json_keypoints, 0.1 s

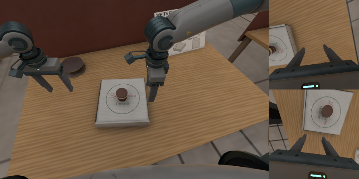R 421 -103 189, -1 0 -100, 100 -5 -1, 71. L 495 305 161, 0 0 -100, 5 100 0, 85. Base. Head -6 54. Camera 128 -6 627, 58 -6 -82, -10 -100 0
{"right": {"points": [421.6, -102.5, 309.3, 375.3, -100.5, 189.6, 466.4, -105.3, 189.1]}, "left": {"points": [494.3, 304.9, 281.1, 497.4, 357.3, 161.2, 491.7, 252.7, 161.0]}, "base": [0.0, 0.0, 0.000], "head": [-0.098, 0.951]}

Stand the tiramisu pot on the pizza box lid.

{"done": true}
